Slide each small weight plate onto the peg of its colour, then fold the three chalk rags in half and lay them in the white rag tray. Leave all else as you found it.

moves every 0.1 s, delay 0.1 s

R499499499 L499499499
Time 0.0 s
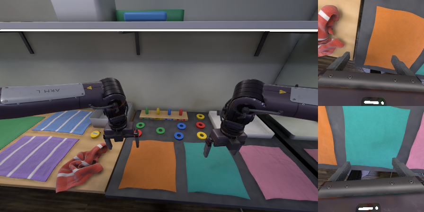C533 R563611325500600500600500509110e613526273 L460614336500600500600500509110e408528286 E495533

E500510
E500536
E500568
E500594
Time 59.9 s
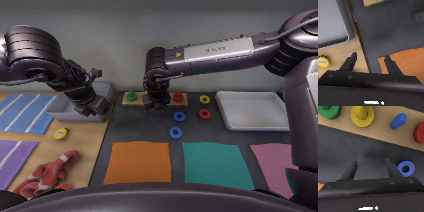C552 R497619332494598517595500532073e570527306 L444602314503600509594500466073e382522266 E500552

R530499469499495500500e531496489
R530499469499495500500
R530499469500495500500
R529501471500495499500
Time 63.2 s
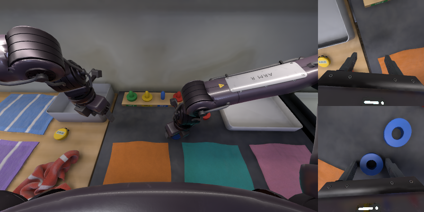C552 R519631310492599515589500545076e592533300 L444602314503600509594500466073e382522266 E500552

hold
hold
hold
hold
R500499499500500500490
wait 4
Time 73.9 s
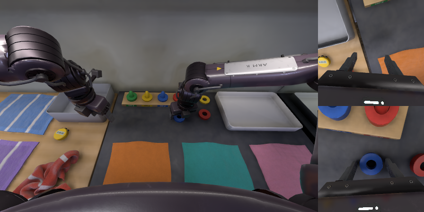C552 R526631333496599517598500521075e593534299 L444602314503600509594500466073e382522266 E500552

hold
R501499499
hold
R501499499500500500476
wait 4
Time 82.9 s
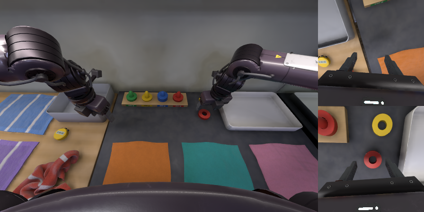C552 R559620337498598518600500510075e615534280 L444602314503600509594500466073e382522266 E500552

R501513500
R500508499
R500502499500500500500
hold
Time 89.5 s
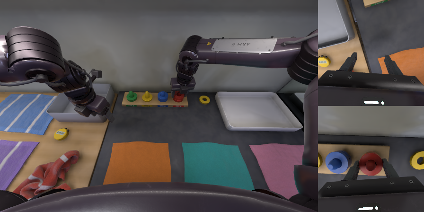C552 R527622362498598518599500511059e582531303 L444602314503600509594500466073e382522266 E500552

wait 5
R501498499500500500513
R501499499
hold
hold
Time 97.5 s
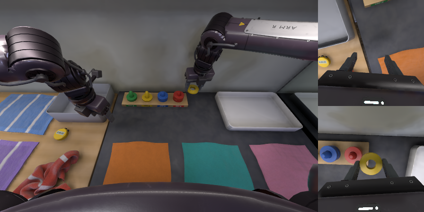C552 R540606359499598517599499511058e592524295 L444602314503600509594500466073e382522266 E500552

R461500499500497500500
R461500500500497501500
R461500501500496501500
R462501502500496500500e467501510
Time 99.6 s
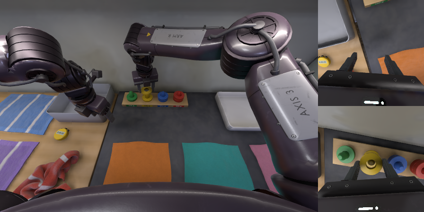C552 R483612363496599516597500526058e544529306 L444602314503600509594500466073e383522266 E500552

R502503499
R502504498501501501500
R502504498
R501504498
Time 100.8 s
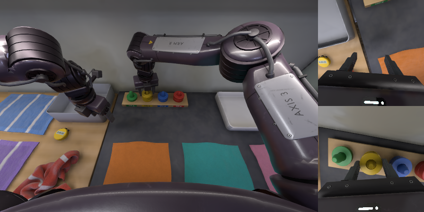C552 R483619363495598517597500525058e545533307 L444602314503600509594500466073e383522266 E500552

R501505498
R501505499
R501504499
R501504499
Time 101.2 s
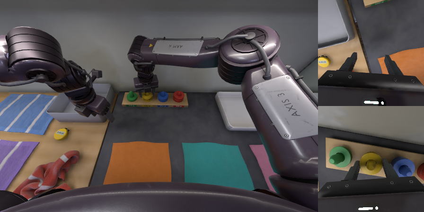C552 R483622363495598517597500525058e545534308 L444602314503600509594500466073e383522266 E500552

R501504499
R501503498500500500500
R501502498
R501502498
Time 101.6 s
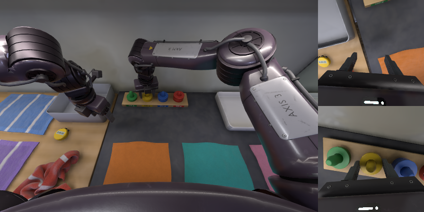C552 R483624363496598517597500525058e544535308 L444602314503600509594500466073e383522266 E500552

hold
R501499499
hold
hold
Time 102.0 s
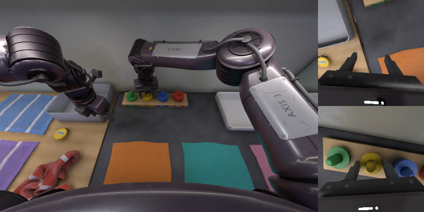C552 R483624363496598517597500525058e544535308 L444602314503600509594500466073e383522266 E500552

hold
hold
hold
R501499498500500500514
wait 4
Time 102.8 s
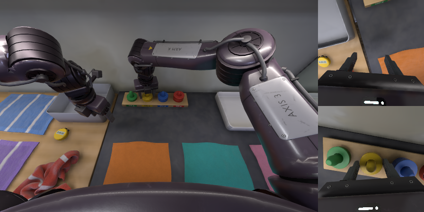C552 R483624362496598517597500525069e544535308 L444602314503600509594500466073e383522266 E500552

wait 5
R502500499
hold
hold
R502499498
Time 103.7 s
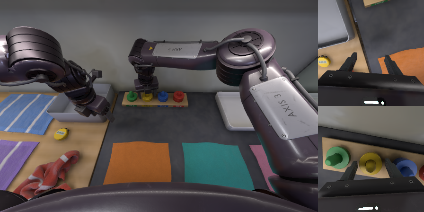C552 R483624363496598517597500525072e544535308 L444602314503600509594500466073e383522266 E500552

hold
R501498498
R501491497 L502499500500502500500
R501483495 L502499501500504500497
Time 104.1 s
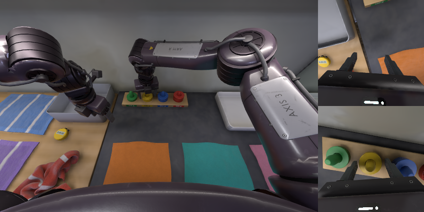C552 R483623362496598517597500525072e545535308 L444602314503600509594500466073e383522266 E500552

R501476488 L503500501500506501500
R501473480 L504500502500508501500
R503475474500499500500 L504499503500509501500
R503481473500497500497 L504500503499510501496
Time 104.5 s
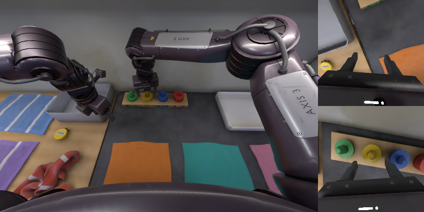C552 R484613356496598517597500525072e548530307 L445603315503600508590501456070e384522267 E500552

R504488479499492499500 L504500503499510501500
R506493487498487498500e506491497 L504500504500510500500
R507496492498485498500e505492497 L504500504500509500500
R507498493499485499500 L503500503500509501497
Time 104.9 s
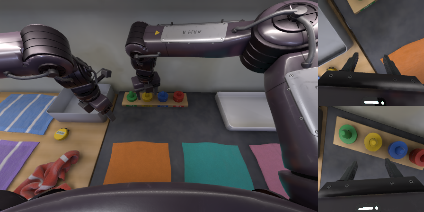C552 R485608348495599515592499539071e554525306 L446603317504600506582501443066e385521269 E500552

R507498493499485499496 L504500503500510501500
R508498493499484498494 L505500503499510501500
R508498493499484498500 L504500503499510501500
R507498493499485498500 L503500504500510501496
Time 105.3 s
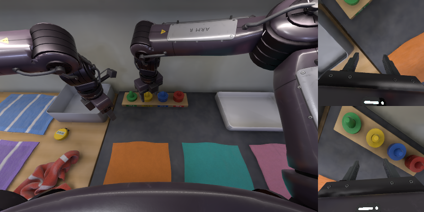C552 R488608346494599512580497560063e557523305 L448603319503600505573501431063e387520272 E500552

R507498493499485498500 L504500504500509500500e507495505
R507498493499485499495 L504500503500509500500
R508498493498485499500 L504499503500510501500
R508498493498484498500e502493497 L504500503499510501496
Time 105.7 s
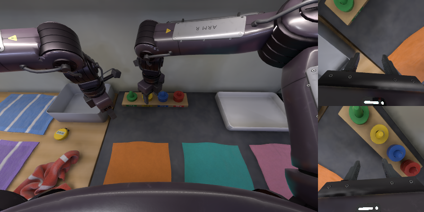C552 R491607343494599509564497577058e560521304 L449604321503600504561501421059e390518273 E500552

R508497494499484498500 L504500503499509501500
R507497493499485498496 L503500503500509501500
R507498493499485498500 L503500503500510501500
R508498493499485499500 L504500503500510501496
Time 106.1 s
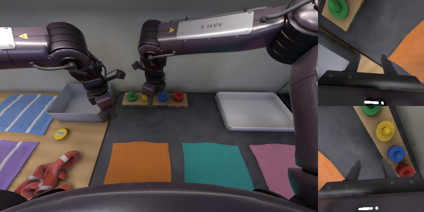C552 R494607341495600506543497590054e561518303 L450604323502600503549501413055e392517276 E500552

R508498493499485499500 L504500503500510501500
R508498493499485498495 L504499503499509500500
R508498494499485498500 L504500503499509500500
R508498494499484498500 L503500503500510501496
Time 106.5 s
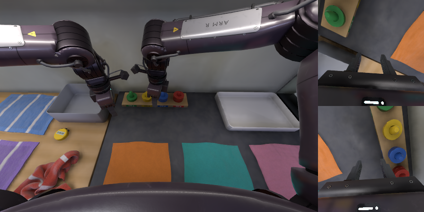C552 R497606338497600503521498598049e563516301 L451604325502600501535500406051e394516278 E500552

R508498493499484498500e499493495 L504500504500510501500
R508497493499485499497 L504500504500509501500
R507497494499487499500 L503500502500508501500e508496505
R506498495499490499500 L503499502500507500500
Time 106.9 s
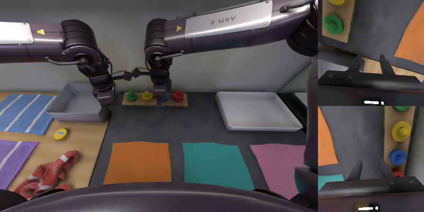C552 R500605336498600501497499600046e564513299 L453605327500600501521500402047e397515280 E500552

R504499496499492499500 L503499502500505500500
R503499497500494499500 L502500500500503501500
L501499499500502500500
hold
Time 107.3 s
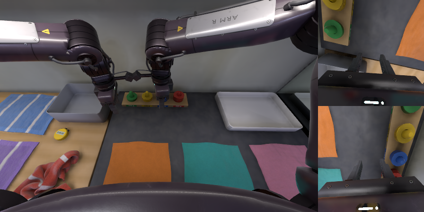C552 R502605335500600500486500599046e564512298 L453605328500600500514500401047e399514281 E500552

L500499499500500500500
hold
hold
B494501498
B482502495
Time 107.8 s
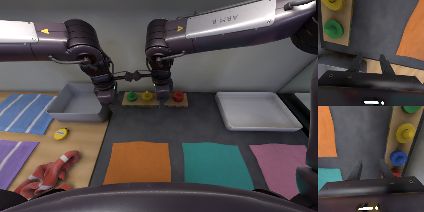C552 R502605335500600500486500599046e564512298 L453605328500600500514500401047e398514281 E500552

R501499496500500500500 B469504491
B458506488
L501497495 B450507485
B444508483
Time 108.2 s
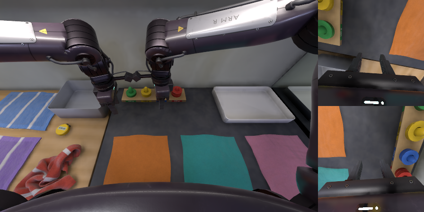C552 R502605333500600500486500599046e564511297 L453605327500600500514500401047e398514279 E500552

B440509482
B438509482
B440509482
B444508483
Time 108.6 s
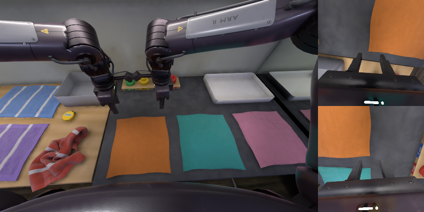C552 R502605334500600500486500599046e564512298 L453605328500600500514500401047e398514281 E500552

B450507485
B458506488
B469504491
B481502494
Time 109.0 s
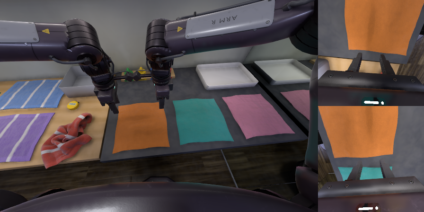C552 R502605335500600500486500599046e564512300 L453605328500600500514500401047e398514282 E500552

R501500501 B492501498
hold
hold
hold
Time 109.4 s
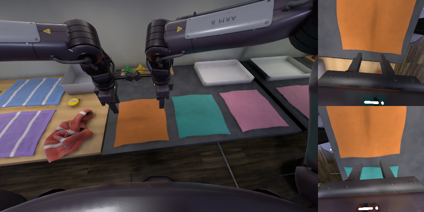C552 R502605335500600500486500599046e564512299 L453605329500600500514500401047e399514282 E500552

hold
hold
hold
hold
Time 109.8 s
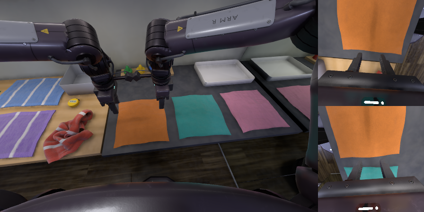C552 R502605334500600500486500599046e564512299 L453605328500600500514500401047e398514281 E500552

hold
R501502499 L501502499
R501508498e499510501 L501507498e501509502
R501515498e499517500 L501514498e501517501
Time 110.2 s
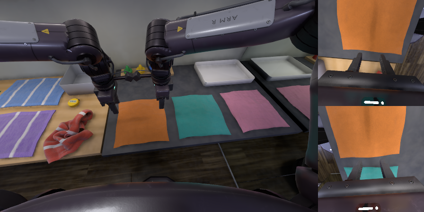C552 R502605334500600500486500599046e564512299 L453605328500600500514500401047e398514281 E500552

R501517499e499520500 L501517499e502519501
R501512500e499515500 L501513500e502514501
R501505499
hold
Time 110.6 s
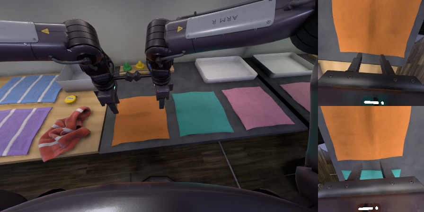C552 R502605334500600500486500599046e564512298 L453605328500600500514500401047e398514281 E500552

hold
hold
hold
R501504499 L500504499
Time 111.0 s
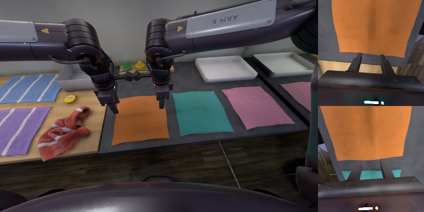C552 R502605334500600500486500599046e564512299 L453605328500600500514500401047e398514281 E500552

R501508498 L500508498
R501512498 L501512498
R501516498 L501515498
R501518497 L501518497
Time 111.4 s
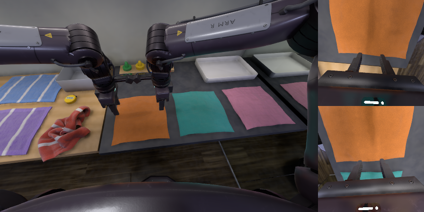C552 R502608334500600500486500599046e564513300 L453608328500600500514500401047e398515282 E500552

R500519497 L501519497
R500519498 L501519497
R501518498 L501518497
R501516498 L501516498
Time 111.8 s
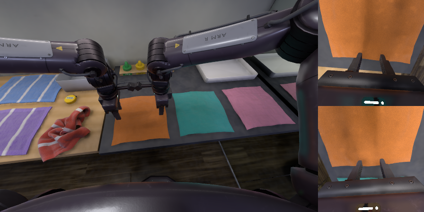C552 R501617333500600500486500599046e564518302 L453617327500600500514500401047e398519285 E500552

R501513497 L501513498
R501509498 L501509498e501510506
R501506498 L501506498e499511505
R501503499 Le500506503
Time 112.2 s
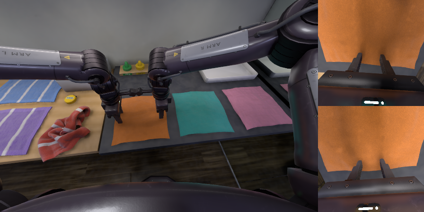C552 R501623333500600500486500599046e563521304 L453623326500600500514500401047e398523287 E500552

hold
L501499499
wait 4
L502499499
hold
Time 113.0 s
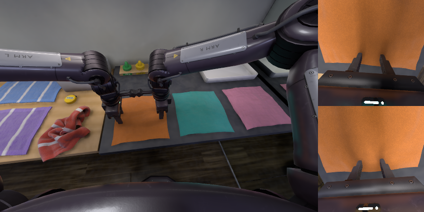C552 R502624333500600500486500599046e563522304 L453624326500600500514500401047e397524287 E500552

hold
hold
R501500499 L501500499
R501502499 L501501499
R501503499 L500502500
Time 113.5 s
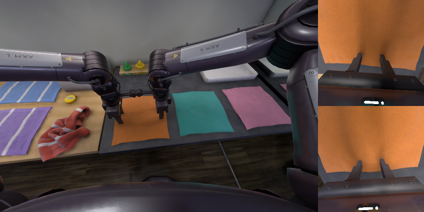C552 R502624333500600500486500599046e563522304 L454624326500600500514500401047e398524287 E500552

R500502499 L500503500
R500503499500499500497 L501503499
L501503499500500501497
L501503499500500500496
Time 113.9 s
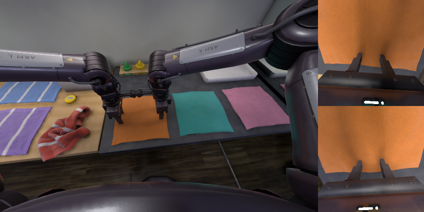C552 R501625333500600500486500599046e563522305 L453625327500600500514500401047e398525288 E500552

R501503499500500501509 L501503499500500500508
R501503499500500501496 L501502499500500500492
hold
R500502499500500500500
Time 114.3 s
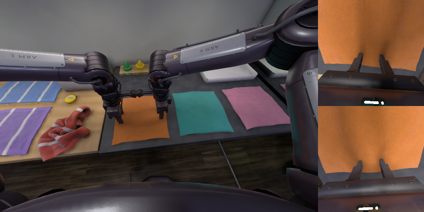C552 R501624333500600500486500599045e563522305 L454625327500600500514500401043e398525288 E500552

hold
hold
R501502499
R501503499500500500494 L500502499500500500495
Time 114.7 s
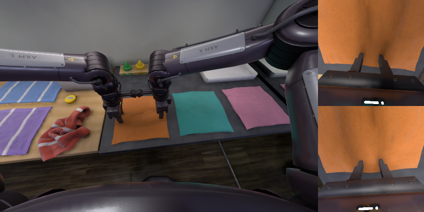C552 R501624333500600500486500599040e563522305 L454625327500600500514500401039e398525288 E500552

hold
R501502499
hold
R501503499500500500495 L500502499500500500495
hold
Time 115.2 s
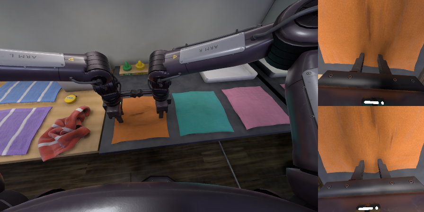C552 R501624333500600500486500599031e563522305 L454625327500600500514500401030e398525288 E500552

hold
R501502499
R501502499500500500494 L500503499500500500494
hold
R501503499 L500502499
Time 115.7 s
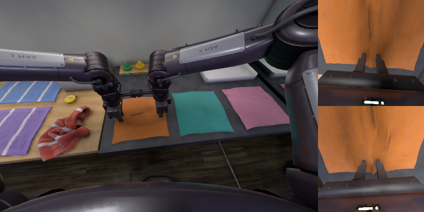C552 R501624333500600500486500599025e563522305 L454625327500600500514500401025e398525288 E500552

hold
R501503499500500500494 L500502499500500500495
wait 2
R501502499 L500503499
R501502499500500501494 L500503499500499500494
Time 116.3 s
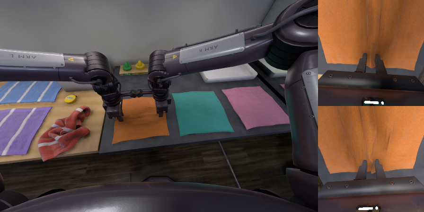C552 R501624333500600500486500599020e563522305 L454625327500600500514500401021e398525288 E500552

R501503499 L500502499
R501503499500500500500 L500502499500500500500
hold
R501503499500500500495 L500503499500500500495
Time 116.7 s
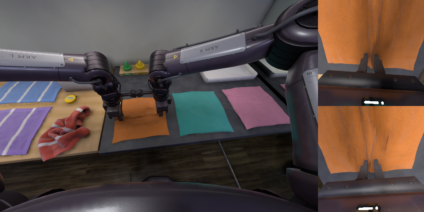C552 R501624333500600500486500599015e563522305 L453625327500600500514500401015e398525288 E500552

hold
hold
L500502499
R501503498500500500497 L500502499500500500496
hold
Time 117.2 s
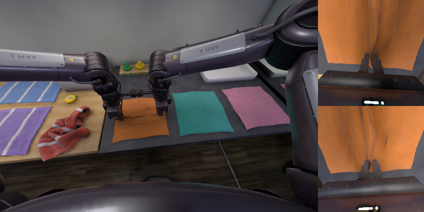C552 R501624334500600500486500599005e563522305 L454625327500600500514500401005e398525288 E500552

R501503498500500500503
hold
R501503498499500500495 L500503498500500500495
hold
L500502499
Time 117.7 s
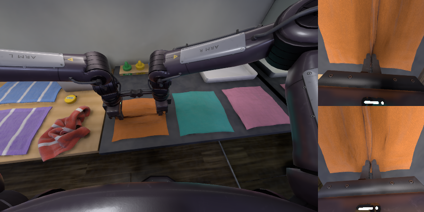C552 R501624334500600500486500599005e563522305 L454625327500600500514500401002e398525288 E500552

hold
hold
hold
hold
L500503499
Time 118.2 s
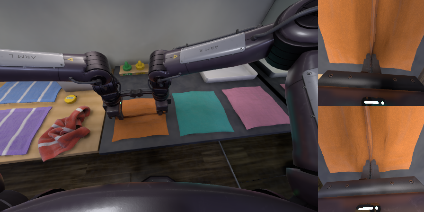C552 R501624334500600500485500599002e563523305 L454625327500600500514500401002e398525288 E500552

hold
R502504497
L500502499
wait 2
R501499497 L500498499
R501494497 L500493498
R501487498 L501486498
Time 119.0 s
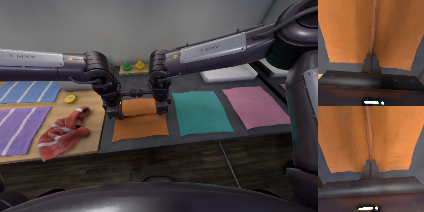C552 R501624333500600500485500599002e563522304 L454624326500600500514500401002e398525288 E500552

R502481499 L501480498
R502478499 L501477499
R501477499 L500477499
R501478499 L500478499
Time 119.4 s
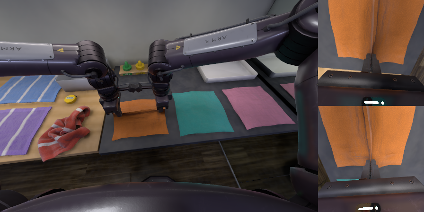C552 R501616333500600500485500599002e565519303 L454615326500600500514500401002e397522285 E500552

R501478499 L500478499
R501477499 L501477499e503489495
R501478499e498488493 L501477499e504487495
R501478499 L501478499e505485494
